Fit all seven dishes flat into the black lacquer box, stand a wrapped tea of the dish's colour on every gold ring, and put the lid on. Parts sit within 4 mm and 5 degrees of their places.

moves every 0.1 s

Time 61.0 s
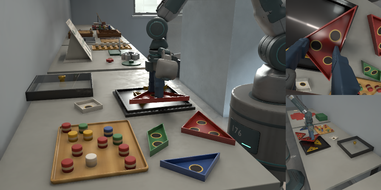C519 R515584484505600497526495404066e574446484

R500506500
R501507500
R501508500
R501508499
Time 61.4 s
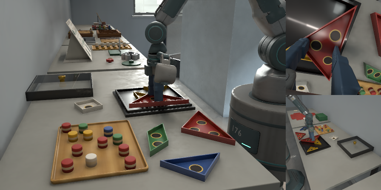C519 R515587484505600497526495404066e571448484

R501507499
R501505499
R501502500
R501500500
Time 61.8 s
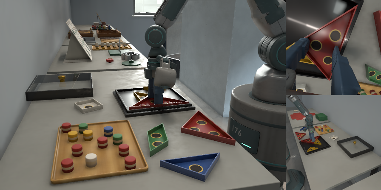C519 R515590484506600497526496404066e569449484

hold
hold
R502500500
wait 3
R502500500500500500490
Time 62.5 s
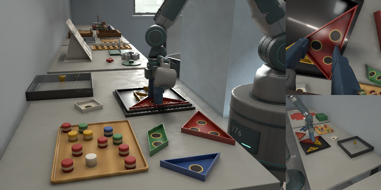C519 R515590484505600497526496404066e569449484

hold
hold
hold
hold
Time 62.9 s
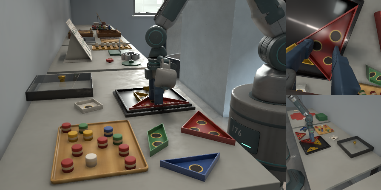C519 R515590484506600497526496404056e568449484

hold
R501491500
R501483499500499500500
R501474492499495500500
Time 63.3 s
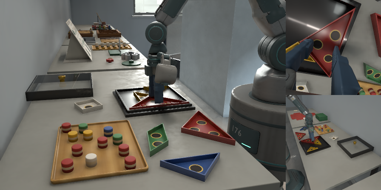C519 R515587484506600497527496404056e571448484

R500471481499488500500
R499478463499477500500
R498490447498466500460
R497498437497460500460
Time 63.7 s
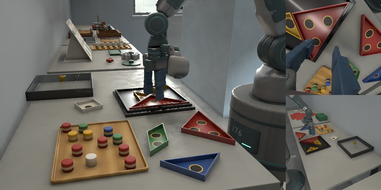C519 R514579467506600497562494422047e576445478

R498499433497457499460
R499499432497456499474
R498499433497457498500
R498500437497460498500
